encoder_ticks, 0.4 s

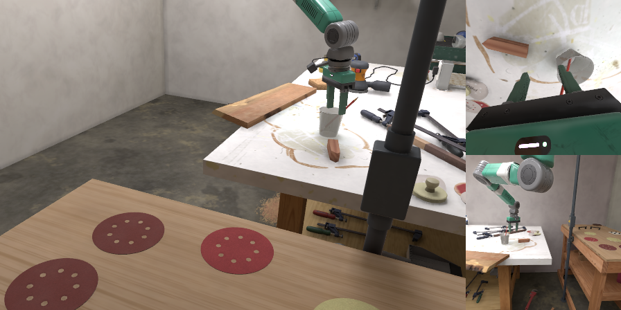R joints -58 100 122 92 86 56 106, 508 190 961, 7 7 -100, -67 74 0, 58. Torso joints 405. Base. Camera 661 -1031 1325, -34 84 -42, 92 39 5
1388,3185,3437,3098,3029,2689,3253,58,405,0,0,2048

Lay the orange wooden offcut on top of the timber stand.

1419,3154,3425,3041,2956,2725,3111,58,405,0,0,2048
